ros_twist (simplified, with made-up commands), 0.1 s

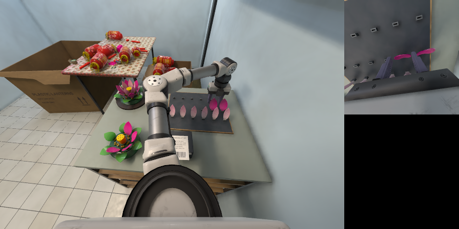R 765 -259 77, 0 0 -100, -8 -100 0, 52. Base. Head 0 50. Camera 247 0 569, 64 0 -77, 0 -100 0

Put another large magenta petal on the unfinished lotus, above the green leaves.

twist: {linear: {x: -0.002, y: 0.000, z: -0.037}, angular: {x: 0.00, y: -0.01, z: -0.02}}
gripper: {position: 0.052}
cmd_vel: {linear: {x: 0.000, y: 0.000}, angular: {z: 0.00}}
head: {pan: 0.00, tilt: 0.00}
